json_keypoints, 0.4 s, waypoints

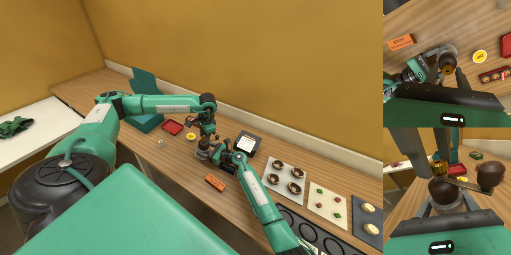R 544 290 58, -2 97 -26, 100 2 0, 73. L 542 285 145, 1 0 -100, 53 85 1, 44. Base. Head 37 44. Camera 122 52 689, 57 42 -70, 60 -80 0
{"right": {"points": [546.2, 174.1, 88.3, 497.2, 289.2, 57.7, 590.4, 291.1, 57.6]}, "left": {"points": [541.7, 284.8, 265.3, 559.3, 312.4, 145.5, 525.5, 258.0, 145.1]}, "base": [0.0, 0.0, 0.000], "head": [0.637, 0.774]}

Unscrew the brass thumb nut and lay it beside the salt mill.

{"right": {"points": [546.2, 172.6, 89.0, 501.2, 287.7, 58.4, 586.2, 289.7, 58.9]}, "left": {"points": [541.9, 284.1, 262.0, 553.4, 301.8, 142.1, 531.8, 266.9, 141.9]}, "base": [0.0, -0.1, 0.000]}
